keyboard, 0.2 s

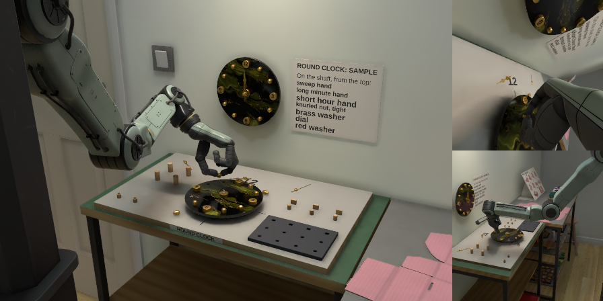R -30 595 1263, 9 92 -39, 99 -4 14, 0, tips 22 41 129, 25 67 131, 8 52 82, -13 49 72. Base. Camera 1517, -1 38 93, 100 2 0

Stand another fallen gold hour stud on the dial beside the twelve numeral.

> d2 w4 k4 q6 l2 thumb 1 1 0
